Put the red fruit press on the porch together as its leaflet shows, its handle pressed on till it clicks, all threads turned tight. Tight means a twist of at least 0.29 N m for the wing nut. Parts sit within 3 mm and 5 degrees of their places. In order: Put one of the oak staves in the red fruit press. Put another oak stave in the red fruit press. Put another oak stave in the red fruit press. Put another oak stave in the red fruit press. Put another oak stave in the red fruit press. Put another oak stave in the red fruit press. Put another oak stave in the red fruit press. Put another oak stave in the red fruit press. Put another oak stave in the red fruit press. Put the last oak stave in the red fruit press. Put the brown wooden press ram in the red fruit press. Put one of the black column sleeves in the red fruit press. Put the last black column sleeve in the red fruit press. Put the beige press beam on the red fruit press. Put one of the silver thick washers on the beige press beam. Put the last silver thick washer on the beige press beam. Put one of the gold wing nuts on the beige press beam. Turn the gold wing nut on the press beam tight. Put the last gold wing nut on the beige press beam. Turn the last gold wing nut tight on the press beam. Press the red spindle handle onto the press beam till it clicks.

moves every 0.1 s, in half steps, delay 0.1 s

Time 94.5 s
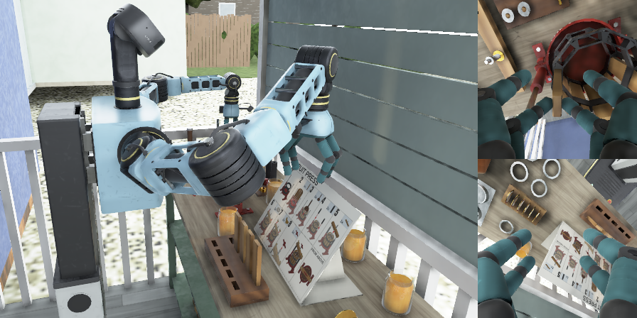C520 R540580446500600500416500554057t519463631i519537632m481536631r481464631e498558391 L497623651500600500500500400057t519537631i519463631m481488630r481512630e425570622

L497546497
L499538499
L499524499
hold
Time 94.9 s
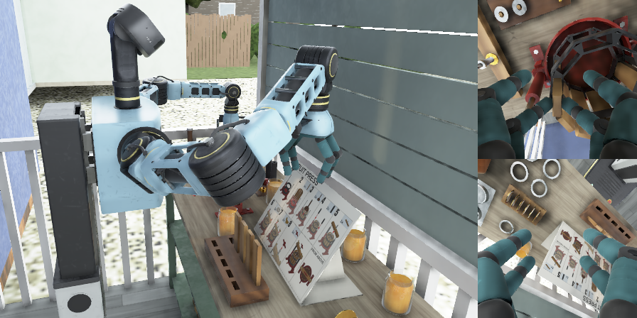C520 R540580446500600500416500554057t519463631i519537632m481536631r481464631e498558391 L497632651500600500500500400057t519537631i519463631m481488630r481512630e425573623

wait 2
Lm500503499r500497499
Lm500501500r500499500
Lt500502500i500498500m500498500r500502500
Lt500505500i500495500m500496500r500504500
Lt500505500i500495500m500486500r500514500
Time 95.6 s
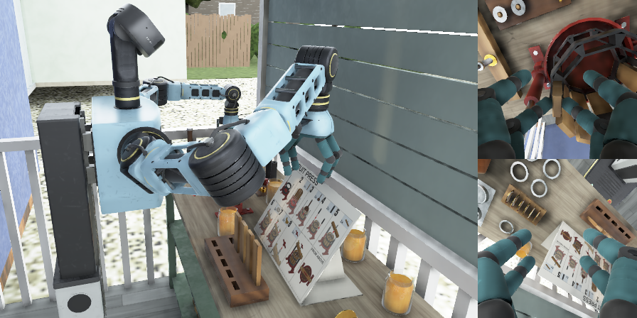C520 R540580446500600500416500554057t519463631i519537632m481536631r481464631e498558391 L497633651500600500500500400058t519537631i519463631m481487630r481513630e425573623

Lt500501500i500499500m500478501r500522501
Lt500496500i500503500
L497494497i500504500e506492500
L497474497
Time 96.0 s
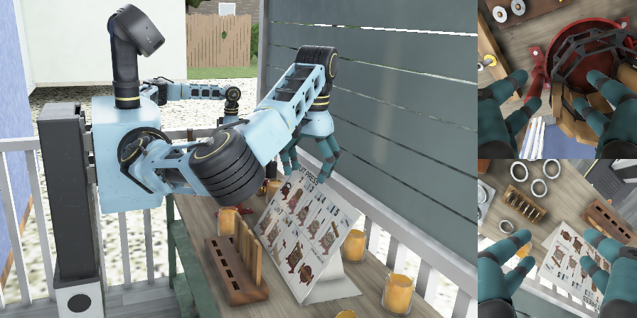C520 R540580446500600500416500554057t519463631i519537632m481536631r481464631e498558391 L497633651500600500500500400061t519539631i519461631m481468631r481532631e425573623

L501454493500502500500m500497500r500503500
L517444464500508500500
L539450430500514500500
L559468396500522500500
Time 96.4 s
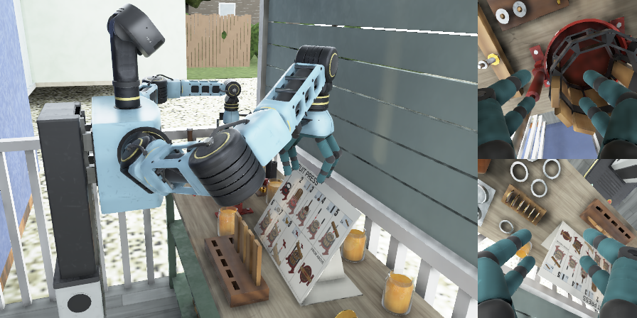C520 R540580446500600500416500554057t519463631i519537632m481536631r481464631e498558391 L498626648500600500498500400057t519537631i519463631m481464631r481536631e426570622

L570490376500526500500
L574504366499532501500e562482484
L574510364499534501500
L568510361499538499500
